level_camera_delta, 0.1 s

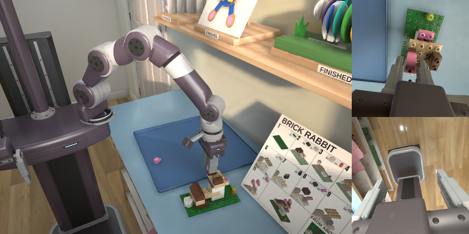R -463 482 486, 0 100 0, -90 0 -43, 94. L 88 609 667, 0 100 0, 30 0 -95, 26. Base. Camera 742, -2 52 85, 100 5 0

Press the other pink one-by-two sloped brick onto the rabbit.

R500500500500500500500 L499484501500500500500 B500500500
